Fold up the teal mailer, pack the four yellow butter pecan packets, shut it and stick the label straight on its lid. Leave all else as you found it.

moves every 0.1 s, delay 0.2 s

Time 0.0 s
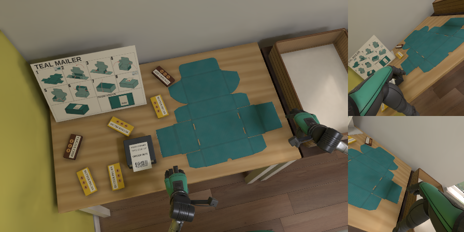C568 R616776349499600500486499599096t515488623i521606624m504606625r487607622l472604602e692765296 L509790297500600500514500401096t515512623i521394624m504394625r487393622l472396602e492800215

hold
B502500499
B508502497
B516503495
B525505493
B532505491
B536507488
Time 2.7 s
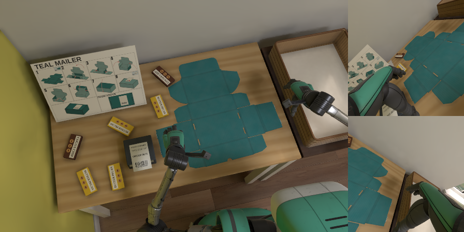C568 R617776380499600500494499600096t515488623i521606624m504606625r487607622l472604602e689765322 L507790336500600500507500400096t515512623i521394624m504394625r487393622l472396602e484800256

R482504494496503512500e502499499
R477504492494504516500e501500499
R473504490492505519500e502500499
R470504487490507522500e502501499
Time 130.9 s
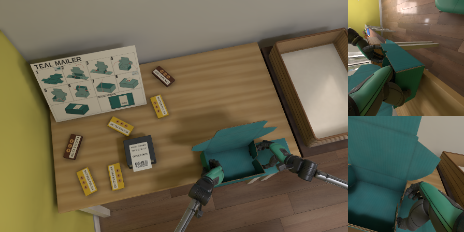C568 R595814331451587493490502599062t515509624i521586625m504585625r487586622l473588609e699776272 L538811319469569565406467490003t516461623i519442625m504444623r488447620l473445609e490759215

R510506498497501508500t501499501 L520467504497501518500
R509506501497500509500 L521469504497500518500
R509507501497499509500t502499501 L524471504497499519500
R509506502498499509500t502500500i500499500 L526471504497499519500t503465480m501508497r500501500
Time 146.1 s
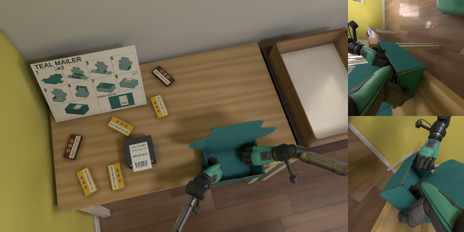C568 R588824332496597526401500483038t515521624i521573625m504574625r487574622l473576610e661726281 L536820323477573565403477491003t515462623i519442625m505445624r488449620l473445609e492764216

hold
R502500500i500498500
R502500499
R502500499
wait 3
R501499500t500505500i500499500m500495500r500494500l500497500e503503502
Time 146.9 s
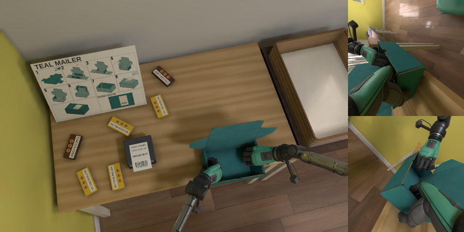C568 R589824332496597526401500483038t515521624i521573625m504574625r487574622l473576610e662726281 L536820323477573565403477491003t515462623i519442625m505445624r488449620l473445609e492764216

R501499501i500499500e506504502
R502499502500499500500i500499500m500495500r500494500l500496500
R502498502t500504500i499500500m500501500r500494500l500496500
R503497502t500504500i500501500r500499500l500496500
R503496501i500500499l500496500e505500501
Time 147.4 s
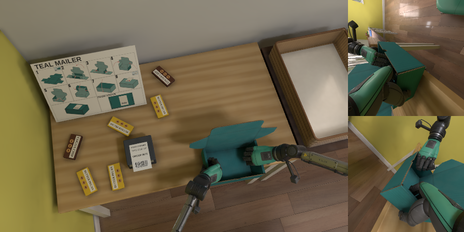C568 R589823332496597526402500482032t515525624i521573625m504571626r487569622l473572610e664727281 L536820323477573565403477491003t515462623i519442625m505444624r488448620l473445609e492764216

R504496501t500504500i501500500l500495500e509501501
R504496501t500504500l500495500
R504496501i500501500l500495500
R503496501t499503500l500494500
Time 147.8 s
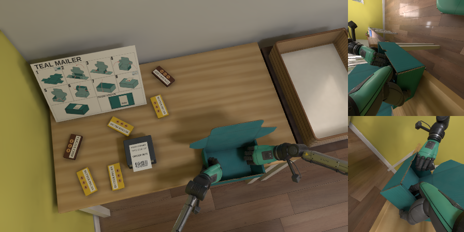C568 R590822332495597526402500482029t516530624i521575625m504574626r487570623l473566610e666727282 L537820323477573565403477491003t515461623i519442625m505444624r488448620l473445609e492764216

Rt499503500l500499499
Rt500503500l500500499
R502499501t500503500
Rt500504500
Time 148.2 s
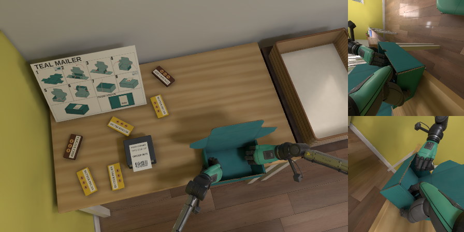C568 R591821332496597526402500482026t515534624i521575625m504573626r487570622l473564610e667726282 L537820323477573565403477491003t515461623i519442625m505444624r488448620l473445609e492764216

Rt501505498i500497500m500496499l500506500
Rt502521491i500488498m500491497r501495498
Rt505534482i499480495m501487495r501493498
R501500500499501503500t505537479i499478494m501486495r501491497l500501500e510506502
R501500500498501507500r500492498l500498500e522515504
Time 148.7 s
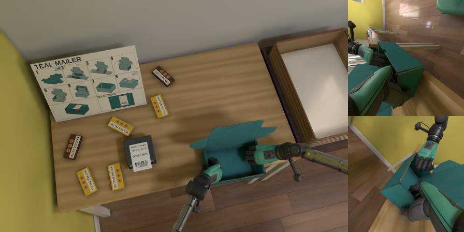C568 R591821333495597526402500482021t515538623i521574625m504573626r487570622l473570609e667726282 L537820323477573565403477491003t515461623i519442625m505444624r488448620l473445609e492764216

R501500500498500510500t505533481m500488496
R500499500498500512500t505529483m500491498r500494499e530525503 Lt503463478i501521490m500507496r501505498
R500499499498500512500m500492498r501493498l500498500
R500498499498500512500 Li502520491
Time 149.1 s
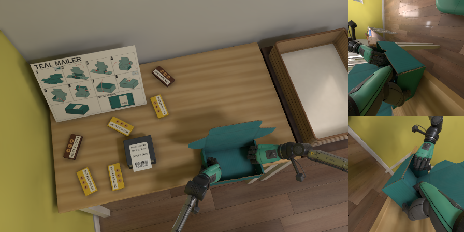C568 R592821333487596524402491482003t515546620i521564623m504565623r487566621l473569609e676733283 L536820323477573565403477491003t515462623i519442625m505445624r488449620l473445609e492764216

R499499499498500510500t505527484r501492498l500498500 Li504518493
hold
R498498500 Li500521490
hold
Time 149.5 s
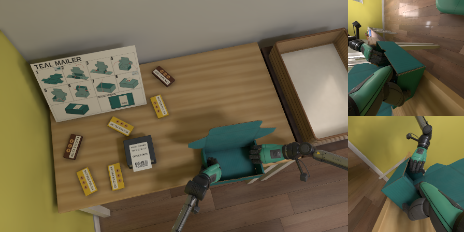C568 R592822333474594521404477482003t515546621i521564623m504565624r488566621l473569609e683741283 L536819323477572565403477491003t515462623i521442625m504445623r489449620l473445609e492764216

hold
Rr500491497 Li501520491
hold
R497497500502501502500t504524487i500490497m500494498r500495498 L502500500t502466481i503518493m500506498r500504498
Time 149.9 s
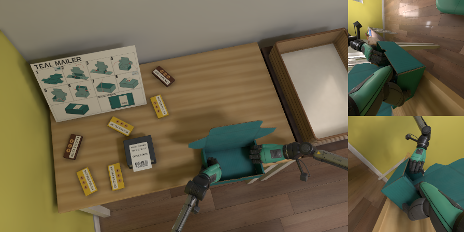C568 R592821333474594521404477482003t515546621i521564623m504565624r487566622l473569609e683741283 L536820323477573565403477491003t514462623i516443625m504445623r489449620l473445609e492764216

R495496504510501499500t503517493i500494499m500496499r500496499 L502500502500499500500t501472487i504513496m500504499r500503499
R493495509519501497500t502509497i500499500m500499500r500497499 L501500503500498500500t499480491i502510497m500501499r500501499
R491495512525501495500t501504499i500501500l500498500 L501501503500497500500t499485494i500509497m500499500r500501500
R491496513527500495500t501502500i500503501m500500499 L501501504500497500500t498488495i500507497r500499500
R492496513527500495500t500501500i500504501m500501500r501495498 L502500504500497500500t498490497i501506498m500499501r500499501
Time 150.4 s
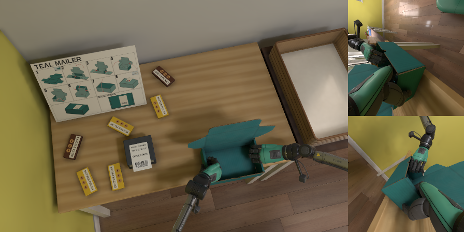C568 R591820336477590536403484480005t515544622i521564624m504565625r487566622l473569609e682737283 L535820324475572564403476489004t515462623i520442626m504444624r488449620l473445609e492765217

R493497512525500495500t500504498r501499500 L502500504t500491498i500505499r499498501
R495498508517501496500t500506498i500501500m500499500 L502500503500499500500t500493498
Rt500505498m500499500 Lt499493498i500505499
R498498500502500500500t500504499 L501501500t499494498i501504499
